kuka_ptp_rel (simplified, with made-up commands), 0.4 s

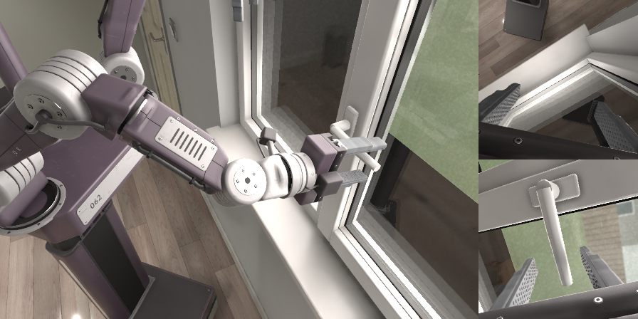R joints -7 44 83 112 40 -40, 681 45 1411, 68 68 -25, 18 18 97, 64. L joints 42 17 60 0 103 -42, 322 424 1509, 0 0 -100, 0 100 0, 110. Torso joints 951. Camera 624 -421 1831, -27 66 -70, 94 34 -3

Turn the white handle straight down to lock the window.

R: PTP_REL {A1 -0.14, A2 -0.37, A3 -1.02, A4 -1.52, A5 -0.68, A6 2.05}
R: GRIP(24.0)
